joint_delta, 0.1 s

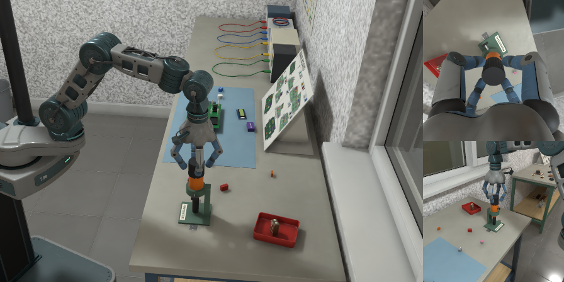R joints -33 24 28 79 -1 73 -116, 632 157 206, -1 1 -100, -58 81 1, 54, tips 0 -36 157, 37 0 157, 0 37 157, -37 0 157. Torso joints 588. Camera 1153 -872 1059, -35 76 -56, 90 44 4

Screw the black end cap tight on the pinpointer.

R510484492513507491404493t500502500i497500500m500497500r503500500
